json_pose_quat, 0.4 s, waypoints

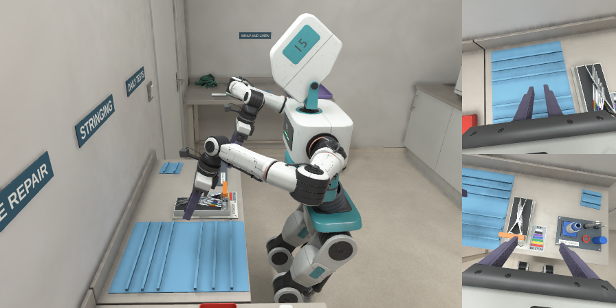R 379 31 185, 36 1 -93, 0 -100 -1, 111. L 516 328 132, 39 0 -92, 0 -100 0, 26. Base. Camera 387 1240 778, -1 -90 -43, -100 1 0
{"right": {"position": [0.379, 0.031, 0.185], "rotation": [0.004, -0.983, 0.000, -0.185], "gripper": 0.111}, "left": {"position": [0.516, 0.328, 0.132], "rotation": [0.002, 0.980, -0.002, 0.198], "gripper": 0.026}, "base": [0.000, 0.000, 0.000]}

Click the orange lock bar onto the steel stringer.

{"right": {"position": [0.377, 0.018, 0.183], "rotation": [0.000, -0.983, 0.001, -0.182]}, "left": {"rotation": [0.001, 0.980, -0.001, 0.198]}}
